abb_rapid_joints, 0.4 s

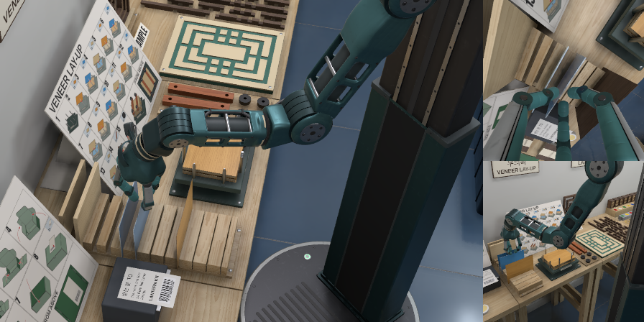R joints 23 18 85 -17 -66 -154, 495 -211 141, 0 0 -100, -67 74 0, 17, tips 0 -17 153, 14 8 152, -14 8 152. Torso joints 828. Base. Camera 1066 694 1487, -45 -48 -75, -78 62 7
MoveAbsJ [23.4,17.8,84.9,-16.9,-66.4,-153.8], vmax, fine, tool0;
g_MoveTo 16.9;
Set_thumb [0.0,-16.9,152.7];
Set_index [14.5,8.4,152.1];
Set_middle [-14.4,8.3,152.3];
Set_torso [828.5];
Set_base [0.0,0.0,0.0];

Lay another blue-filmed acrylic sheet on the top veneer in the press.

MoveAbsJ [23.3,17.6,80.6,-17.6,-62.1,-152.3], vmax, fine, tool0;
g_MoveTo 7.1;
Set_thumb [0.0,-10.9,152.7];
Set_index [10.5,6.4,152.1];
Set_middle [-10.4,6.3,152.3];
